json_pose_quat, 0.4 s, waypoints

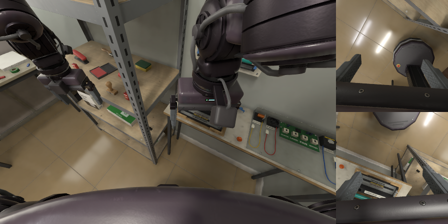R 299 -72 1182, 0 0 -100, 0 100 0, 110. L 426 315 1113, 0 0 -100, 0 -100 0, 110. Base. Camera 129 3 1450, 59 0 -80, 1 -100 0
{"right": {"position": [0.299, -0.072, 1.182], "rotation": [0.001, 0.000, -1.000, 0.001], "gripper": 0.110}, "left": {"position": [0.426, 0.315, 1.113], "rotation": [0.001, 1.000, 0.000, -0.001], "gripper": 0.110}, "base": [0.000, 0.000, 0.000]}

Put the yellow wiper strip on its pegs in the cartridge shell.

{"right": {"position": [0.337, -0.090, 1.158], "rotation": [-0.035, -0.158, -0.987, -0.019], "gripper": 0.070}}
